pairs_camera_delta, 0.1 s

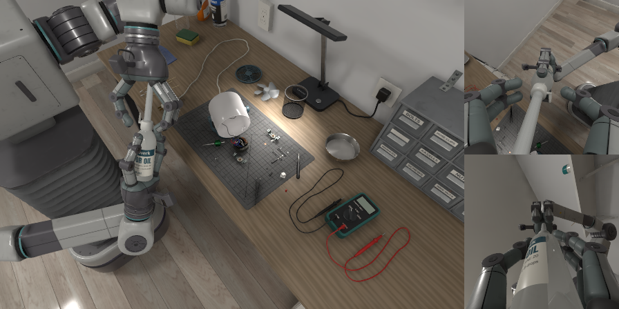R -172 -32 551, 19 -91 -38, 33 -30 89, 27, tips 0 -19 145, 12 26 146, -12 23 147. L -169 -54 546, -8 94 33, -94 -17 28, 56, tips 0 37 135, 12 -36 136, -12 -36 136. Camera 801, -3 -57 -82

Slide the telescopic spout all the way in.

R: position x=+0 y=-5 z=-2 rotation rx=+0.0 ry=+0.0 rz=-0.2 grip=-15 thumb thumb_x=+0 thumb_y=+15 thumb_z=-6 index index_x=+0 index_y=+0 index_z=+0 middle middle_x=+0 middle_y=-18 middle_z=-7 | L: position x=-5 y=+18 z=+8 rotation rx=+0.1 ry=+0.1 rz=+0.0 thumb thumb_x=+0 thumb_y=+0 thumb_z=+0 index index_x=+0 index_y=+0 index_z=+1 middle middle_x=+0 middle_y=+0 middle_z=+0
